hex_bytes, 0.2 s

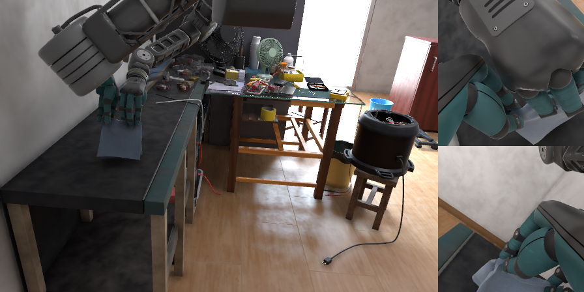R -219 352 897, 1 90 -44, 1 -44 -90, 0, tips 14 39 125, 22 51 126, 4 51 126, -13 47 122. L -298 353 905, 0 90 -44, 1 -44 -90, 0, tips 17 -34 124, 22 -49 125, 6 -46 125, -12 -47 121. Base. Camera 1097, 3 42 91, 100 -6 0

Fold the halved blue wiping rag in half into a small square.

7FF6978147C67F0801FFF80080080080080080080080080080080080080169F8217BA8057FFFFF800800800800800800800800800800800800800800800
